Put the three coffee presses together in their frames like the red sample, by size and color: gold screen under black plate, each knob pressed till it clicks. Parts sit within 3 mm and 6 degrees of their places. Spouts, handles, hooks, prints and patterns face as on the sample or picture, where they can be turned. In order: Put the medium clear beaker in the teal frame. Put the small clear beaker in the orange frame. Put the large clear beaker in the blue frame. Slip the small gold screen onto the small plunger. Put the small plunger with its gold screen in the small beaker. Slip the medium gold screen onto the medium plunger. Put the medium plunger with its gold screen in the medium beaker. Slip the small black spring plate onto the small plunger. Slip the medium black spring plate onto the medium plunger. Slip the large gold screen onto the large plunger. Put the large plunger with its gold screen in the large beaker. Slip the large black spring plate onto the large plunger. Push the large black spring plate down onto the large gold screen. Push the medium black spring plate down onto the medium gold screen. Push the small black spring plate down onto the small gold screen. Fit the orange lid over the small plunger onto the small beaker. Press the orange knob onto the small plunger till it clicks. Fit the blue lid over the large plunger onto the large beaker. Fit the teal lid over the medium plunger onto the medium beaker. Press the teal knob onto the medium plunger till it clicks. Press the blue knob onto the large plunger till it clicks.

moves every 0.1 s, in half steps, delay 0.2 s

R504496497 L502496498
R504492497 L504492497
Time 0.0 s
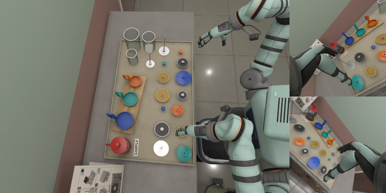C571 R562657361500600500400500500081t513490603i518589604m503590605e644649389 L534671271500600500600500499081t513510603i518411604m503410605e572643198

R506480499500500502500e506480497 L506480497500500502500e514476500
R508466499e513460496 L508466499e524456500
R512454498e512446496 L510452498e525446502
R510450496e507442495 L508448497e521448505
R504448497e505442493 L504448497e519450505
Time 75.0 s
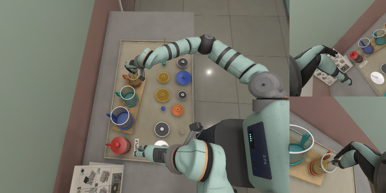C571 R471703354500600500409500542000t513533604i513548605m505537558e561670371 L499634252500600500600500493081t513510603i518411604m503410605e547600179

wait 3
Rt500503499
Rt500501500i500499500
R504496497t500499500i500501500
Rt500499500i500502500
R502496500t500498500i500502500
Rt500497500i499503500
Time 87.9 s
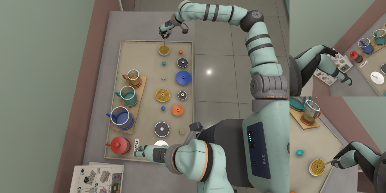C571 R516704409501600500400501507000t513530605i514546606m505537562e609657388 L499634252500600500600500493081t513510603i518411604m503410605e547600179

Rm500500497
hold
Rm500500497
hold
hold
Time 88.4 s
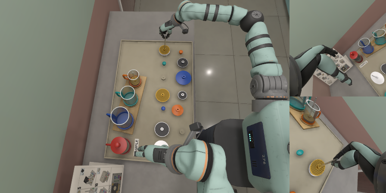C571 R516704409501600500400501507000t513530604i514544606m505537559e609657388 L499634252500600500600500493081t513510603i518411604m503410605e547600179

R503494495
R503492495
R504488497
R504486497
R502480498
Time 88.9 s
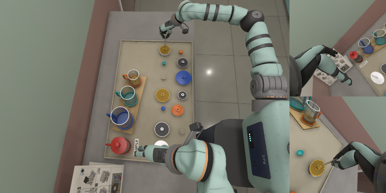C571 R516703409500600500400500507000t513530604i514544606m505537558e609656388 L499634252500600500600500493081t513510603i518411604m503410605e547600179

R501470496500498500500
R501462492
R498456488500498500500
R493448483500496500500
R490442477500496500500
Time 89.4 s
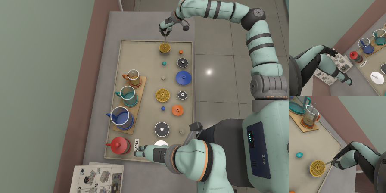C571 R516697409501600500400501506000t513530604i514544606m505537558e609653388 L499634252500600500600500493081t513510603i518411604m503410605e547600179

R485438468500494502500
R481438459500494502500
R473438450500492500500
R468440442500492500500
R463444433500492500500i500497499m500500499
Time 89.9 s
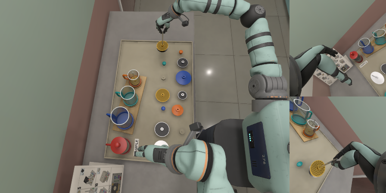C571 R511681401500600500400500501000t513530604i514544606m505537558e605648387 L499634252500600500600500493081t513510603i518411604m503410605e547600179

R458448428500490500500
R455454422500490502500
R452458417498490502500
R452462415498490500500
R449468413500490502500
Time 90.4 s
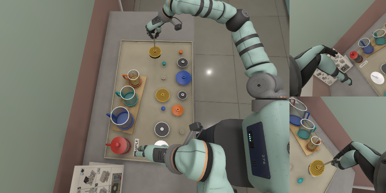C571 R498668382501600500400501492000t513530604i514545606m506537557e591651385 L499634252500600500600500493081t513510603i518411604m503410605e547600179

R449474411500490502500
R449478413500490500500
R449482413500490500500
R449488413498490502500
R452494417498492502500
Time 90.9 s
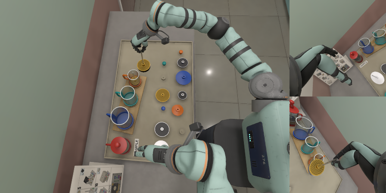C571 R483662358501600500402501483000t513530604i514545606m506537557e570653378 L499634252500600500600500493081t513510603i518411604m503410605e547600179

R455500422500494502500
R460504428500494502500
R465508435500494502500
R471512446500494502500
R477512457
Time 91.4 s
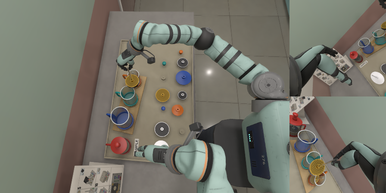C571 R469662337501600500403501476000t513530604i514545606m506537557e554653365 L499634252500600500600500493081t513510603i518411604m503410605e547600180

R484512466500498500500
R490512475
R493508485
R498504490
R501502494
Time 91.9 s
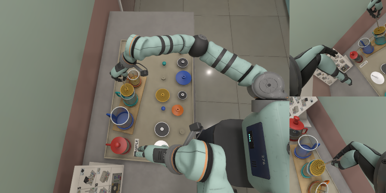C571 R463667327501600500404501473000t513530604i514545606m506537557e547655358 L499634252500600500600500493081t513510603i518411604m503410605e547600180

hold
hold
hold
hold
hold
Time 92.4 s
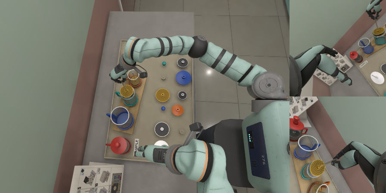C571 R463668326500600500404501473000t513530604i514545606m506537557e546655358 L499634252500600500600500493081t513510603i518411604m503410605e547600180

R504496499
hold
hold
R504498497
R502500498
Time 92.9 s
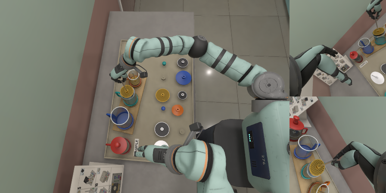C571 R463668326500600500404500473000t513530604i514545606m506537557e547655358 L499634252500600500600500493081t513510603i518411604m503410605e547600180

R502500500
R504500499t500505499
R504500499
R502500500
R502500500
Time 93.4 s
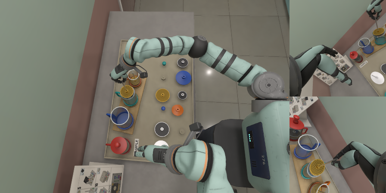C571 R463669327500600500404501473000t513530604i514545606m506537557e547656358 L499634252500600500600500493081t513510603i518411604m503410605e547600180

R502500500
R504504497
R504508497
Rt500503499i501495498
hold
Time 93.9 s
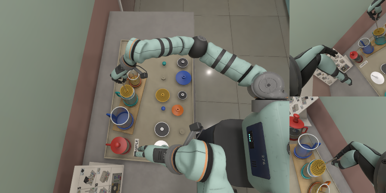C571 R463671327500600500404500473000t513533604i514543605m506537557e547657358 L499634252500600500600500493081t513510603i518411604m503410605e547600180

R502498498
Rt500502499
hold
hold
R504506497
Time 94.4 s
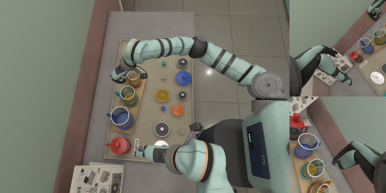C571 R463671327500600500404500473000t513532604i514542605m506537557e547657358 L499634252500600500600500493081t513510603i518411604m503410605e547600180

R504520497t500500501i500501501m500500505
R504538499t500503501i500500501
R502552500
R502566498t500505500
R502572498t501505498i501494498
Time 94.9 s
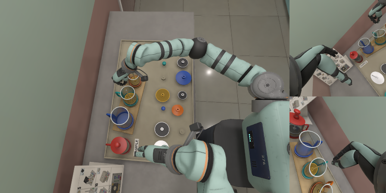C571 R463678327501600500404501473000t513533605i514544606m506536561e548661359 L499634252500600500600500493081t513510603i518411604m503410605e547600180

R502556498m500500498
R504524497i501495498
Rt500505499m500500497
Rt500505499i500498499m500500499
R504496497t500504499i500501500
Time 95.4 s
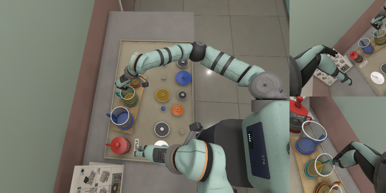C571 R463692327501600500404501473000t513533605i515541605m506537560e550669361 L499634252500600500600500493081t513510603i518411604m503410605e547600180

Rt500504499i499502501m500500501
Rm500500502
Ri500501500
R502496498t501507498i501496499m500500501
Rm500500499
Rt501504498i500499499
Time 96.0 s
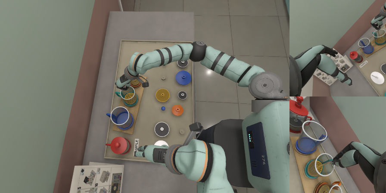C571 R463692327500600500404501473000t512533605i514542605m506537561e550669361 L499634252500600500600500493081t513510603i518411604m503410605e547600180

Rt500497499i499506500m499500500
Rt500491499i498511500m500500502
Rt500491500i499511500m500500502
hold
hold
hold
